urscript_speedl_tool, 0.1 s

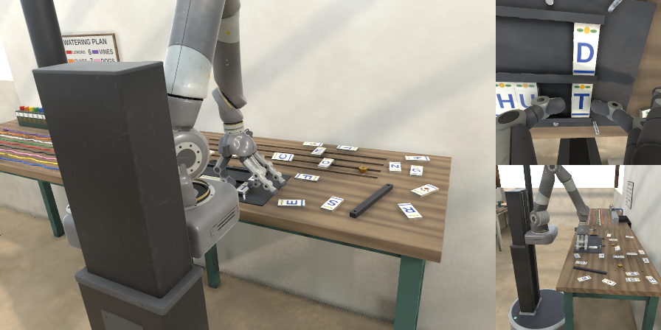R -50 506 1056, 6 100 -4, 88 -7 -47, 41, tips 0 -34 158, 30 125 157, 0 31 160, -30 124 158. Base. Camera 1382, -2 38 92, 100 6 0

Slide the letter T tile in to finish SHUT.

speedl(in_tool([0.053, 0.044, -0.100, 0.00, 0.05, -0.64]), a=5)
rq_move(187)
set_thumb([0.000, 0.000, 0.000])
set_index([0.000, 0.000, 0.000])
set_middle([0.000, 0.000, 0.000])
set_ring([0.000, 0.000, 0.000])
set_base([0.000, 0.000, 0.00])
